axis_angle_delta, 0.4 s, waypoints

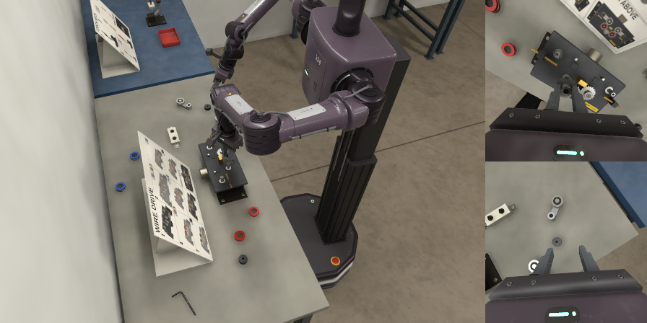R 408 -417 120, 41 -15 -90, -35 -94 0, 50. L 424 11 139, 1 0 -100, 60 -80 0, 21. Base. Camera 551 924 1224, -12 -62 -77, -98 20 0

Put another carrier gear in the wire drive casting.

right position: 0.0 0.1 0.1
left position: -0.1 0.0 -0.8; rotation: 0.10 0.12 0.99 0.5; gripper: 0.0
base: 0.0 0.0 0.0
